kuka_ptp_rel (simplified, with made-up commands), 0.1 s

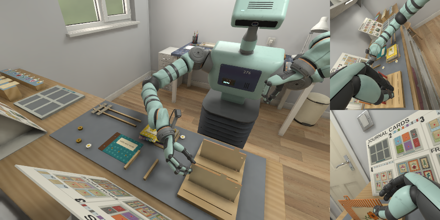R joints 71 47 -51 82 -95 23 -130, 677 -33 923, 0 94 -34, 100 0 2, 20, tips 12 23 104, 18 56 105, 3 56 105. L joints -4 134 47 127 149 -50 13, 384 127 1053, 0 0 -100, -54 84 0, 0, tips 12 -34 104, 18 -42 105, 4 -41 105. Torso joints 150. Base. Camera 979 37 1345, -72 -38 -58, -48 88 2

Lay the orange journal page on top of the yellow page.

R: PTP_REL {A1 -0.06, A2 -0.31, A3 0.16, A4 -0.33, A5 0.68, A6 0.18, A7 -0.56}
R: GRIP(14.6)
R: SET_index({index_x 0.0, index_y -1.5, index_z 0.0})
R: SET_middle({middle_x 0.0, middle_y -1.5, middle_z 0.0})
